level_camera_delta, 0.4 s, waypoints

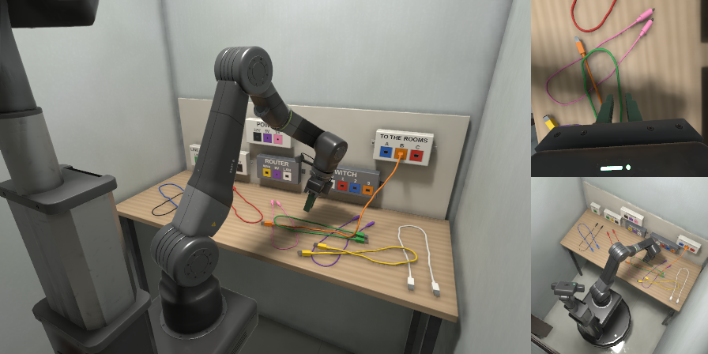R 136 490 889, -26 96 13, 46 0 89, 21. Base. Camera 555, -1 39 92, 100 2 0

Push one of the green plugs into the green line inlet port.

R485536508 B500500500
